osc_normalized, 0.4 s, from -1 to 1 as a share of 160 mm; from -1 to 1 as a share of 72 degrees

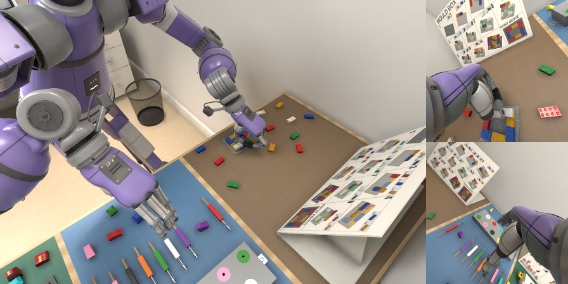R 419 -206 225, 0 0 -100, 100 0 0, 96, tips 15 -12 123, 21 106 124, 4 106 125, -13 107 122. L 459 171 38, 0 0 -100, -100 -6 0, 16, tips 17 -25 107, 17 -67 108, 7 -44 66, -10 -40 58. Base. Camera 658 -331 655, -37 55 -75, 85 52 -4

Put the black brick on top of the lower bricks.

[0.000, 0.000, 0.000, 0.000, 0.000, 0.000, -1.00, 0.000, 0.000, 0.000, 0.000, 0.000, 0.000, 0.000, 0.000, 0.000, 0.000, 0.000, 0.000, -0.060, 0.267, -0.047, 0.001, -0.006, -0.322, 0.98, 0.000, 0.000, 0.000, 0.000, 0.000, 0.000, 0.000, -0.007, -0.009, 0.000, 0.000, 0.000, 0.000, 0.000, 0.000]
